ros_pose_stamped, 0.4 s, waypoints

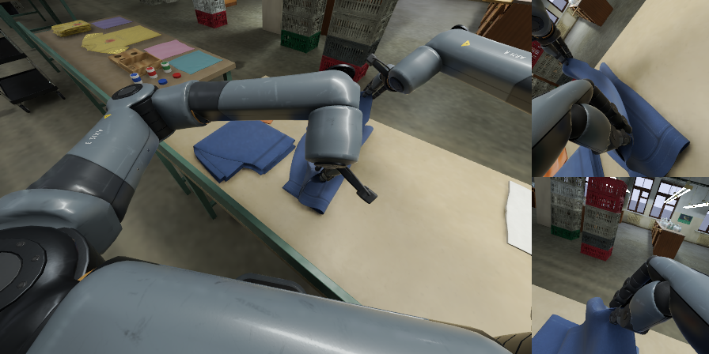R 772 -235 970, 41 24 -88, 83 -51 25, 0, tips 16 36 124, 24 52 125, 6 52 126, -13 48 121. L 410 -96 930, 8 14 -99, -80 60 2, 0, tips 15 -39 124, 24 -48 124, 6 -52 125, -13 -48 121. Base. Head 10 55. Camera 122 13 1303, 57 10 -82, 17 -99 0
right_pose: {position: {x: 0.7719, y: -0.2345, z: 0.9705}, orientation: {x: 0.833, y: 0.497, z: 0.245, w: 0.002}}
right_gripper: {position: 0.0000}
right_thumb: {thumb_x: 0.0156, thumb_y: 0.0363, thumb_z: 0.1242}
right_index: {index_x: 0.0239, index_y: 0.0517, index_z: 0.1250}
right_middle: {middle_x: 0.0056, middle_y: 0.0523, middle_z: 0.1262}
right_ring: {ring_x: -0.0126, ring_y: 0.0475, ring_z: 0.1211}
left_pose: {position: {x: 0.4103, y: -0.0962, z: 0.9304}, orientation: {x: -0.445, y: 0.892, z: 0.046, w: 0.068}}
left_gripper: {position: 0.0000}
left_thumb: {thumb_x: 0.0151, thumb_y: -0.0392, thumb_z: 0.1241}
left_index: {index_x: 0.0236, index_y: -0.0485, index_z: 0.1243}
left_middle: {middle_x: 0.0056, middle_y: -0.0522, middle_z: 0.1254}
left_ring: {ring_x: -0.0126, ring_y: -0.0476, ring_z: 0.1209}
base: {forward: 0.0000, left: 0.0000, turn_left: 0.000}
head: {pan: 0.173, tilt: 0.959}

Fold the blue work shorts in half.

right_pose: {position: {x: 0.7463, y: -0.2818, z: 0.9898}, orientation: {x: 0.840, y: 0.490, z: 0.232, w: -0.005}}
right_thumb: {thumb_x: 0.0221, thumb_y: 0.0750, thumb_z: 0.1045}
right_index: {index_x: 0.0227, index_y: 0.0308, index_z: 0.1146}
right_middle: {middle_x: 0.0056, middle_y: 0.0378, middle_z: 0.1185}
right_ring: {ring_x: -0.0131, ring_y: 0.0481, ring_z: 0.1211}
left_pose: {position: {x: 0.3939, y: -0.1247, z: 0.9440}, orientation: {x: -0.424, y: 0.904, z: 0.034, w: 0.052}}
left_thumb: {thumb_x: 0.0221, thumb_y: -0.0770, thumb_z: 0.1045}
left_index: {index_x: 0.0218, index_y: -0.0282, index_z: 0.1139}
left_middle: {middle_x: 0.0056, middle_y: -0.0387, middle_z: 0.1183}
left_ring: {ring_x: -0.0122, ring_y: -0.0483, ring_z: 0.1209}
